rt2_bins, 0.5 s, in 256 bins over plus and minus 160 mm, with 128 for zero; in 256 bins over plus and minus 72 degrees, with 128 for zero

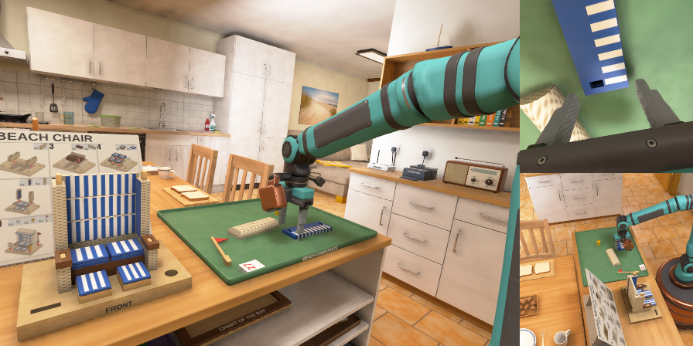R 614 135 843, 0 0 -100, -91 -41 0, 68. Base. Camera -127 427 1136, 95 -24 -18, -22 -97 9

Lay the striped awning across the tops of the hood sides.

0 128 128 116 128 128 128 189 128 128 128
